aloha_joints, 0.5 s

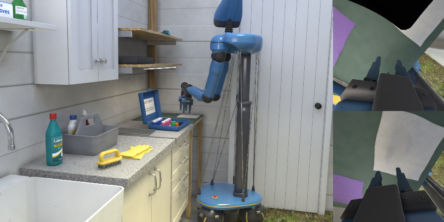R joints 13 7 104 0 -108 54, 468 -306 78, 4 -1 -100, -92 -39 -3, 43. L joints -48 16 90 2 -95 -19, 405 -160 76, 11 -17 -98, -92 -39 -3, 43. Torso joints 785. Base. Camera -272 3079 538, 26 -96 -14, -97 -26 1
[-0.844, 0.286, 1.568, 0.032, -1.656, -0.326, 0.46, 0.227, 0.115, 1.819, -0.005, -1.890, 0.942, 0.45, 0.785, 0.000, 0.000, 0.000]

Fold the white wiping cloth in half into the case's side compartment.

[-0.894, 0.560, 1.076, 0.088, -1.484, -0.586, 0.46, 0.475, 0.147, 1.714, -0.005, -1.847, 1.002, 0.45, 0.785, 0.000, 0.000, 0.000]
